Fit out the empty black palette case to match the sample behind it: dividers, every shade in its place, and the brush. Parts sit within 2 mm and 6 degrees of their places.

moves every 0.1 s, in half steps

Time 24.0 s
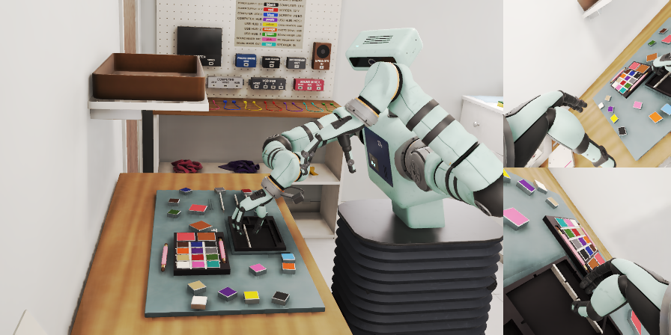C518 R507639567494600503404495471023t513519604i518555605m503555605e526606647 L546575506500600500599500516081t513510603i518411604m503410605e623574484

R488470537500502492500t500504501
R478482568500504498500t500504500
R469492593498506498500
R465498604498508498500
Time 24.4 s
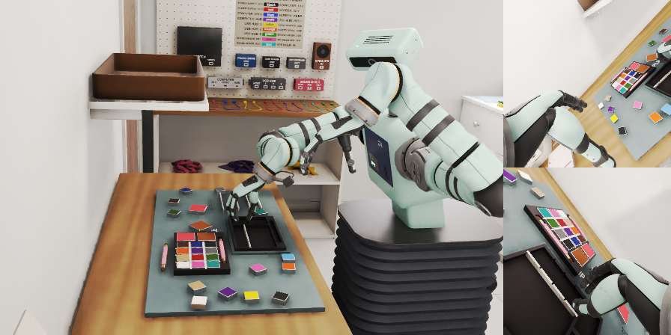C518 R502635580498600502404498474020t513523605i518555605m503555605e523607659 L546575506500600500599500516081t513510603i518411604m503410605e623574484

R466498606500508498500
R465496604500506498500
R465496604500506498500
R466498606500508498500
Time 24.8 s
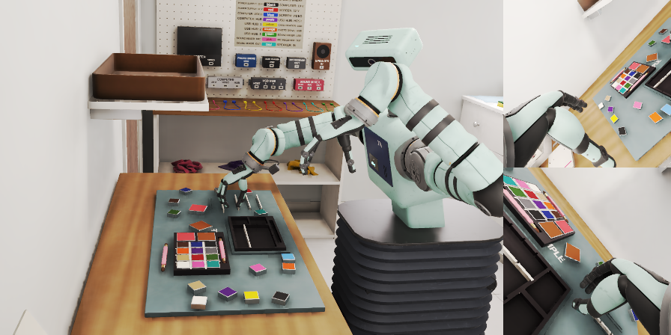C518 R494635603499600501402499479019t513523604i518555605m503555605e522608681 L546575506500600500599500516081t513510603i518411604m503410605e623575484

R465500602500508498500
R470508588500506498500
R477516573500504500500
R483516553500504500500
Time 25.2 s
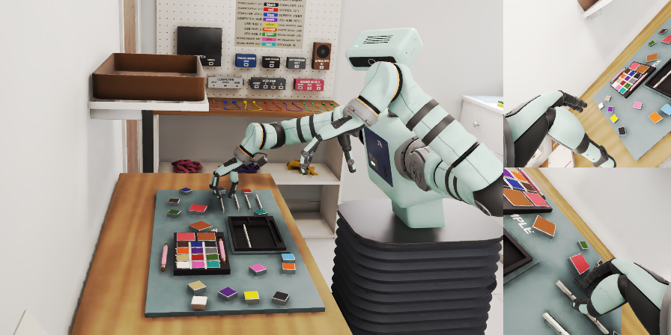C518 R488637622500600500401500483019t513523604i518555605m503555605e526609698 L546575506500600500599500516081t513510603i518411604m503410605e623575484

R489510535
R496504519
hold
hold
